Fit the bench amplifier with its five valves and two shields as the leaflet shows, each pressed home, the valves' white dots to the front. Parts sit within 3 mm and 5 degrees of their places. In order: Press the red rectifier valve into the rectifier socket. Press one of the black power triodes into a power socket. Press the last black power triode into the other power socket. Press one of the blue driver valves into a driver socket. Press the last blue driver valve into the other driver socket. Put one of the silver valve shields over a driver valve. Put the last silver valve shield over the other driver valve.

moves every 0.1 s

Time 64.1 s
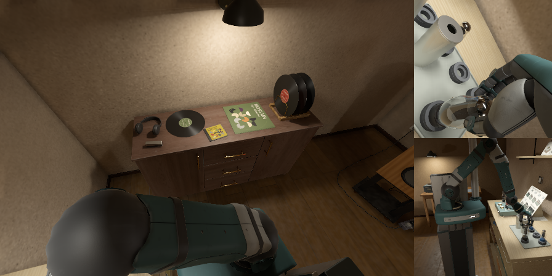C549 R409688242490598518412500452029t515523624i522568625m504568625e472555257

Ri499486496m500493498
R500499500t502520495
R500492500i499485496
R500482501499501500500t502521494m501493498
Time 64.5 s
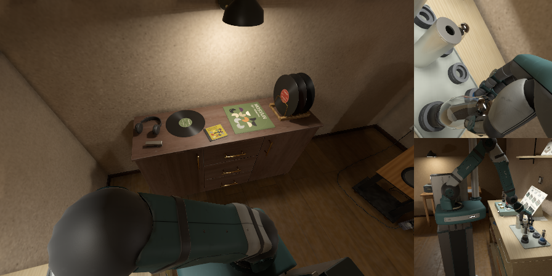C549 R409686242490598518412500452029t515523624i521567625m504567625e473555257

R500473504497507497500t502522494
R498468508493514492500t502523494
R496473513489523487500i500485495
R496481516487530484500
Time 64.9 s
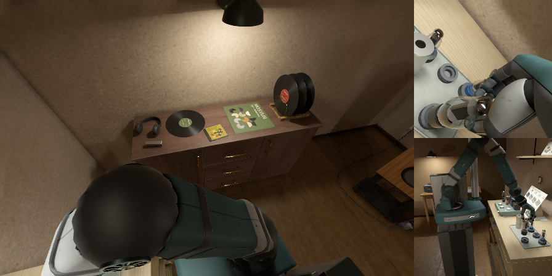C549 R408675245507600506403509476028t515524624i521567625m504568625e481548261

R496487517486534483500
R496490517487536484500
R497492518488536484500
R498494519490536484500
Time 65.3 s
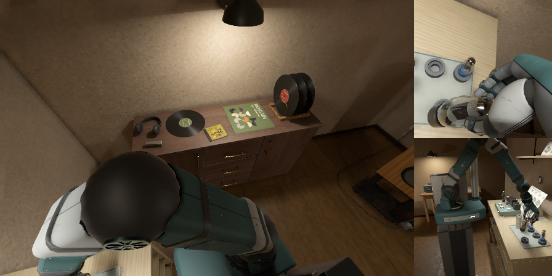C549 R408670251527594477409532524028t515524624i522567625m505568625e481547265

R498494519491537485500
R498494519493538485500
R499495519494538485500
R500496519496538485500
